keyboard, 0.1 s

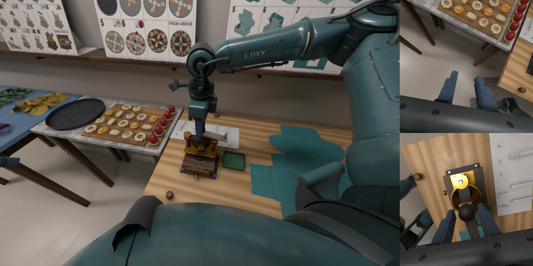R 3 309 327, 0 100 0, 21 0 98, 41. L -429 249 154, -2 86 51, 100 0 4, 32. Base. Head -20 46. Camera 530, 0 72 70, 100 0 0

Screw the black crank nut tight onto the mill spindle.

R> d2 k1 x40
